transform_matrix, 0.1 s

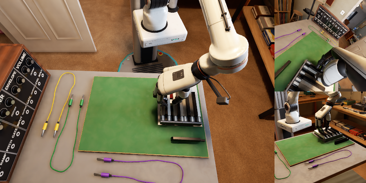R 647 -88 952, 1 7 -100, -26 -96 -8, 16, tips 21 48 177, 34 85 178, 9 85 178, -14 57 92, -31 56 84. Camera 894 -259 1545, -47 7 -88, 20 98 -3
matrix: 0.965 -0.263 0.015 0.647 -0.264 -0.962 0.074 -0.088 -0.005 -0.075 -0.997 0.952; gripper: 0.016; thumb: 0.021 0.048 0.177; index: 0.034 0.085 0.178; middle: 0.009 0.085 0.178; ring: -0.014 0.057 0.092; little: -0.031 0.056 0.084

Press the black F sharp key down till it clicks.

matrix: 0.958 -0.284 0.031 0.648 -0.286 -0.950 0.128 -0.083 -0.007 -0.131 -0.991 0.949; ring: -0.014 0.057 0.093; little: -0.030 0.056 0.084
